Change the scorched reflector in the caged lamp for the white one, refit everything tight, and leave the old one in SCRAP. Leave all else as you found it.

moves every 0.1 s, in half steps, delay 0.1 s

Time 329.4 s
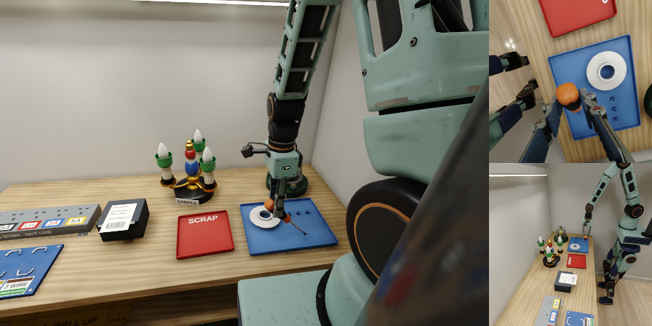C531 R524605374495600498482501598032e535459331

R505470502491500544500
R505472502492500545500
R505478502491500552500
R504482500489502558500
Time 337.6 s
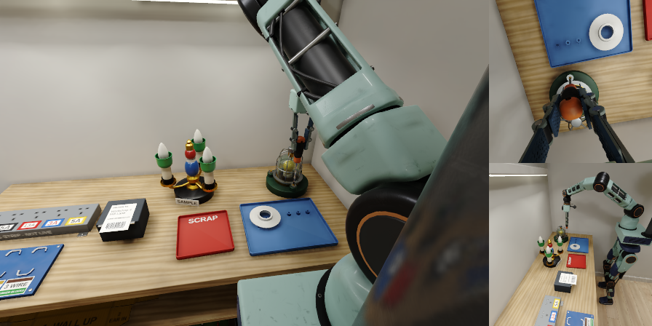C531 R549587433500600500403500475031e511490358

R500514500500412500500e514490498
R500514500500394500500e521484497
R502514499500386500500e525482497
R502514499500388500500
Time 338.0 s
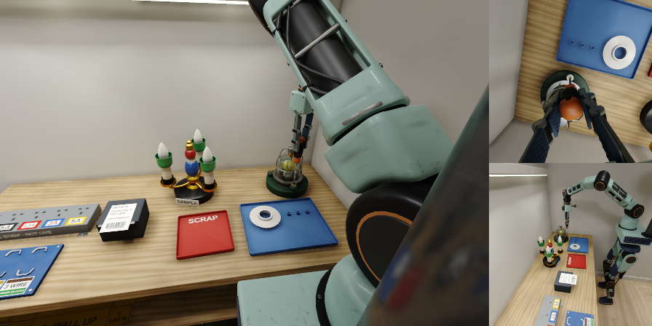C531 R549587433500600500430500429031e514488358

R502514499500388500500
R502514499500386500500
R502514499500388500500
R503514501500388500500
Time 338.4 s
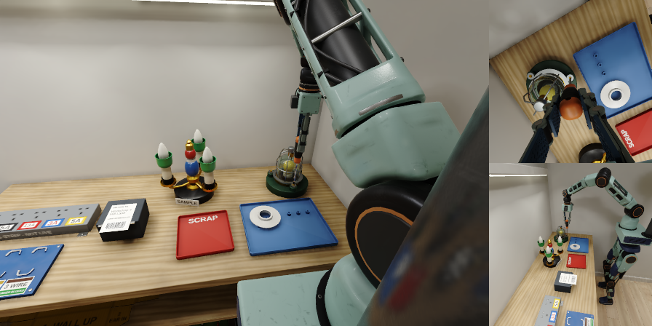C531 R549587433500600500507500400031e521484357

R503514501500386500500
R503514501500388500500e524492500
R501514502500388500500
R501512502501388497500
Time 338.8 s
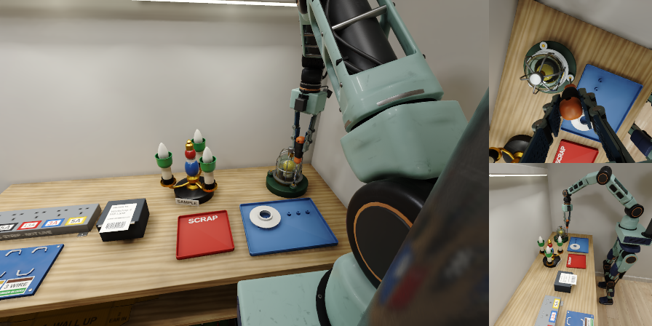C531 R550587433499600500585500447031e529480356

R500512500502386499500
R503512501500388500500
R501512502500388500500
R501512502500388500500
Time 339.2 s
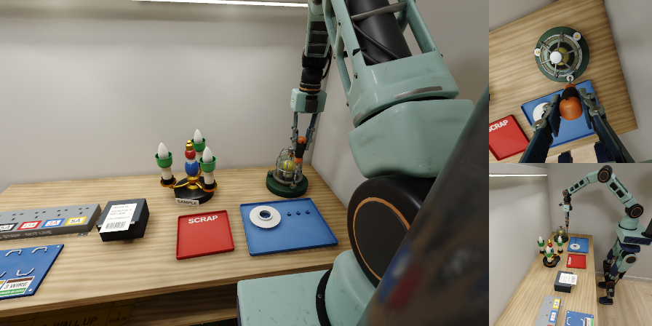C531 R550587433500600500598500518031e534479356

R500512500502388499500
R500512500502388499500
R501512502500388500500
R501512502500388500500e525502502
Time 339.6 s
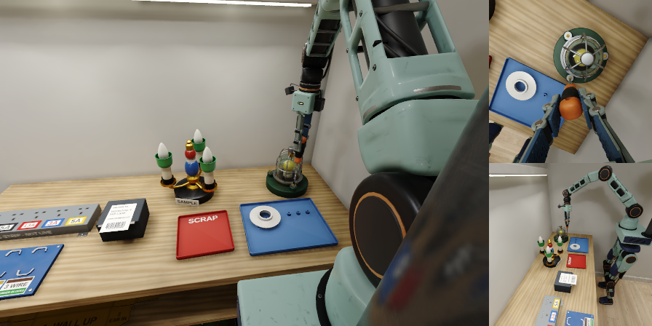C531 R549587433500600500552500585031e541477355

R500512500500386500500
R500512500502386499500
R500512500502396499500
R502512499500436500500
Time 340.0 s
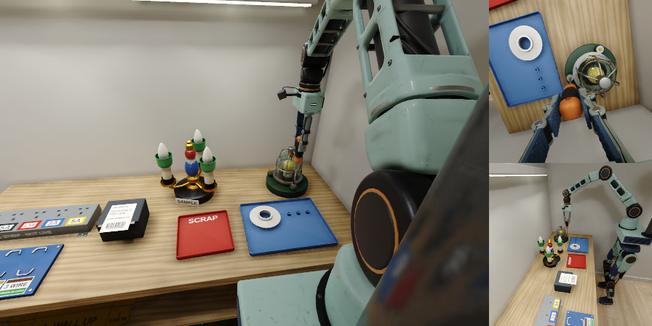C531 R549587433500600500471500596031e547477355

R503512501500476500500
hold
R500512500
R500510500
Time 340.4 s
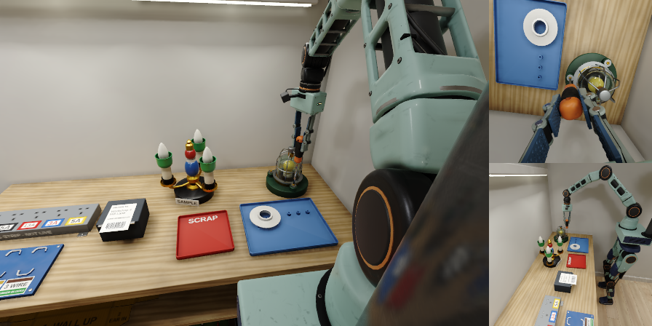C531 R549587433499600500445500583031e549477355

R500500500
R498490501502508499500
R498488501500548500500
R499492498500592500500
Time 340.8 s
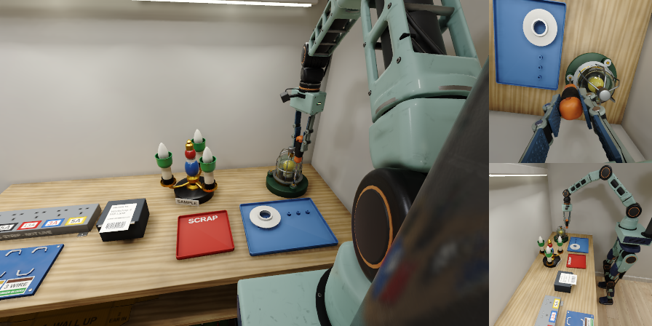C531 R549586434499600501451499587031e548476354

R500500500500612500500
R501500502500616500500
R500500500498618501500
R500500500498616501500
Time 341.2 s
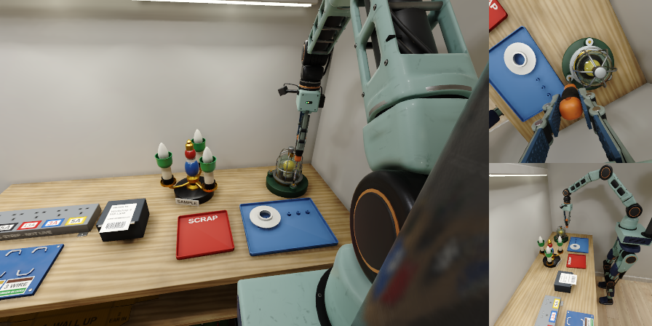C531 R549585433500600500532500595031e542477355

R500500500500618500500e461506502
R502500499500618500500
R501500497500618500500
R502500499500618500500
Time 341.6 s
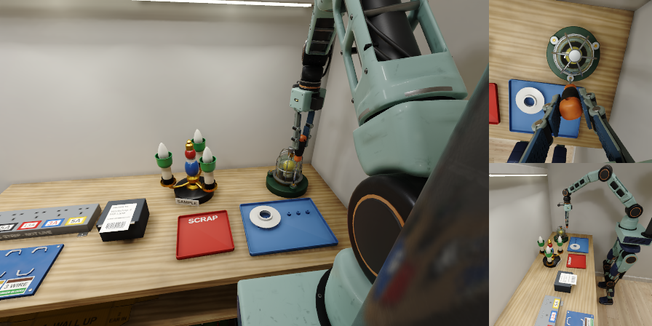C531 R549585433500600500594500534031e534478355

R499500498500618500500
R499500498498618501500
R499500498498618501500
R500500500500618500500
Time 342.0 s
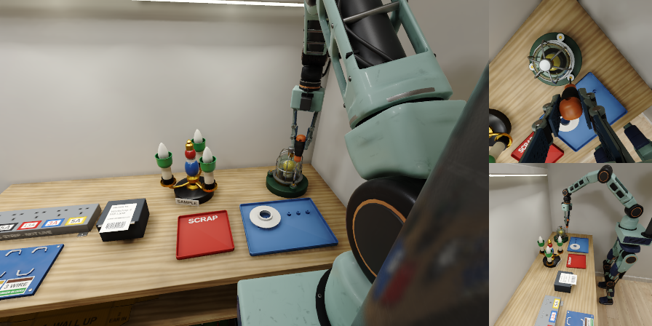C531 R550585433500600500591500458031e530479355

R500500500500618500500e462514504
R499500498500618500500
R498500501500616500500
R500500500500616500500
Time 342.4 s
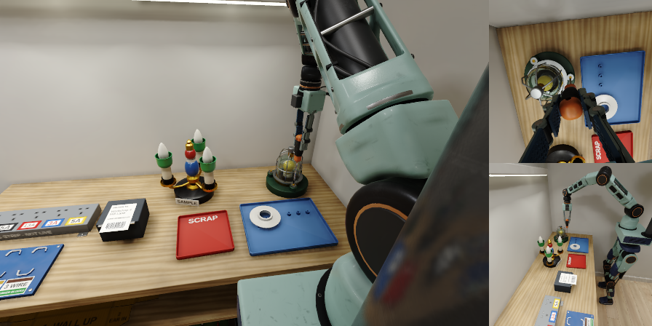C531 R549585433500600500513500401031e521483356

R500500500500618500500
R499500498500618500500
R498500501500618500500e468526506
R498502501500608500500
